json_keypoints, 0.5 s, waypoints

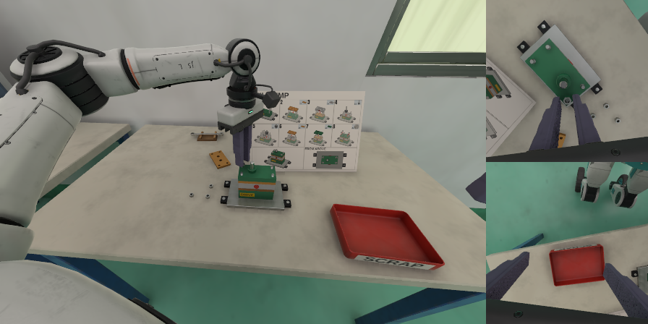R 400 -259 273, 0 1 -100, 0 100 1, 128. L 503 191 134, 0 -1 -100, -97 23 -1, 21. Base. Head 24 38. Camera 149 35 429, 72 32 -62, 40 -92 0
{"right": {"points": [400.6, -260.1, 392.9, 400.1, -333.0, 272.3, 400.1, -185.0, 273.6]}, "left": {"points": [502.0, 191.5, 254.0, 482.8, 195.6, 133.8, 522.5, 186.2, 134.1]}, "base": [0.0, 0.0, 0.000], "head": [0.414, 0.668]}

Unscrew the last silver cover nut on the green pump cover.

{"right": {"points": [400.6, -259.9, 392.9, 400.1, -332.9, 272.3, 400.1, -184.9, 273.5]}, "left": {"points": [502.4, 191.9, 241.5, 495.9, 198.6, 121.4, 509.3, 183.7, 121.5]}, "head": [0.412, 0.667]}
